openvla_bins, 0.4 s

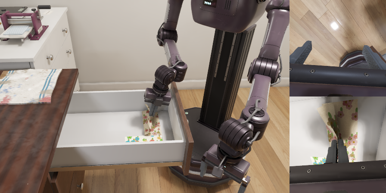R 33 77 1130, -24 80 56, 97 16 19, 2. L 233 267 754, 0 81 58, -75 -39 53, 110. Camera 1331, 1 -81 -58

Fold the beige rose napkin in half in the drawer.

134 132 131 129 128 129 41 128 128 128 128 128 128 255
